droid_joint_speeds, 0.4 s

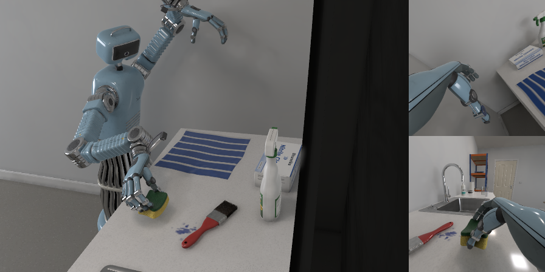R joints 26 76 8 90 11 -80 106, 577 -675 74, 64 -18 -75, -3 -98 21, 68, tips 16 43 128, 25 125 127, 6 129 127, -11 132 122, -28 125 106. L joints 146 45 -71 70 86 -98 56, 563 -12 383, 0 0 -100, -100 0 0, 108, tips 16 -23 126, 25 -155 127, 6 -155 127, -11 -156 122, -28 -156 103. Torso joints 253. Camera 1051 -1418 758, -32 81 -49, 94 32 -8

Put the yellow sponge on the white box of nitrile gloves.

[0.58, -0.07, -0.29, -0.05, 0.11, 0.01, -0.30, 0.40, 0.000, 0.000, 0.000, 0.000, 0.000, 0.000, 0.000, 0.000, 0.000, 0.000, 0.000, 0.000, 0.000, 0.000, 0.000, 0.00, 0.00, 0.00, 0.00, 0.00, 0.00, 0.00, 0.00, 0.000, 0.000, 0.000, 0.000, 0.000, 0.000, 0.000, 0.000, 0.000, 0.000, 0.000, 0.000, 0.000, 0.000, 0.000, 0.000]
